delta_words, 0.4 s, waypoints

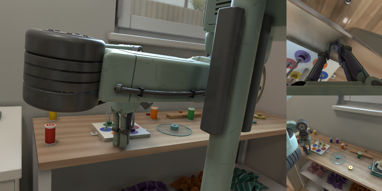R -39 260 648, 0 100 0, -54 0 -84, 18. Base. Camera 280, 2 18 98, 100 -9 0

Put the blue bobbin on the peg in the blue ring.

R left 2 up 51 away 2 tipaway 0 close 4 B500500500
